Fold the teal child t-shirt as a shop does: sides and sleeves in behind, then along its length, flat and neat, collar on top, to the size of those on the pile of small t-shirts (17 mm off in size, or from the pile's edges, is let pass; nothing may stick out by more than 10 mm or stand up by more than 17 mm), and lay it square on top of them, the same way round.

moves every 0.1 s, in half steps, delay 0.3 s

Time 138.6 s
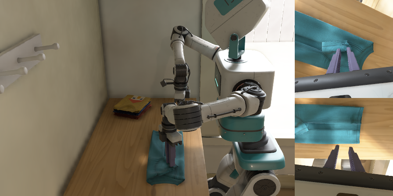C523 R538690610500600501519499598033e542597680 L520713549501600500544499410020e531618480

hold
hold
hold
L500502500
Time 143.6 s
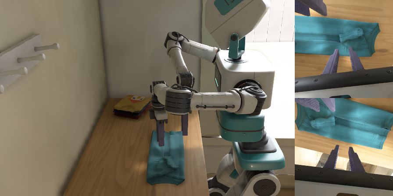C523 R540693582500600496498504600033e533599656 L510694566501600496514496401033e525610495

R501500487 L489498520500504500500
R500500492 L493498512500504500500
L496498507
hold
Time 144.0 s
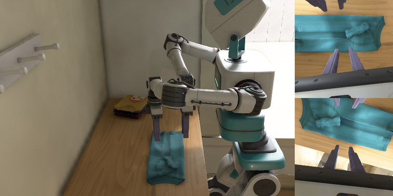C523 R540693578500600496494504600033e532600651 L506693573501600495507495400033e522609504

hold
L500500494500504500493
L502500483502508499500
L503502474502514499500
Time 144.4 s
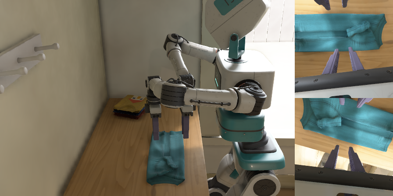C523 R540693577500600496494504600033e532600650 L505692575501600495506495400033e522609506

L504502468502518499500
L504502460503522497493
L504504455503526497500
L507504457503528497493
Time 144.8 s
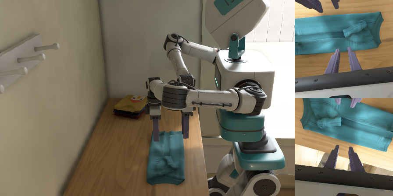C523 R540693577500600496494504600033e532600650 L506693570500600496498496400026e523609503

L508506461503528497500
L507508463503528497496
L507508465503528497500
L506510467503526497500
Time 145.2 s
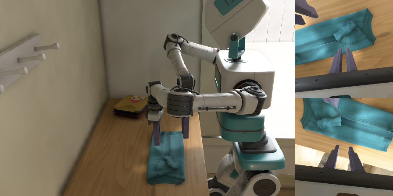C523 R540693577500600496494504600033e532600650 L507693561502600499478499403012e526611492

L507510471504526499500
L507512473504528499500
L508514475503528497500
L509514479503526497504
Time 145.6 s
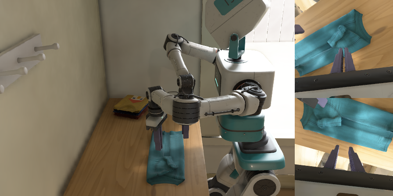C523 R540693577500600496494504600033e532600650 L509696553504600501458503409006e530614484

L509516481503526497504
L508518483503528497504
L508518485504528499504
L509520487504528499504e508506490
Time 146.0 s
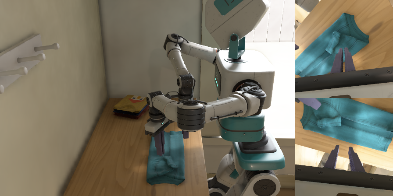C523 R540693577500600496494504600033e532600650 L510698548506600504440506421006e534616478

L509522489503526497497
L508522492503526497500
L511524493504526499500
L511526495504524499500
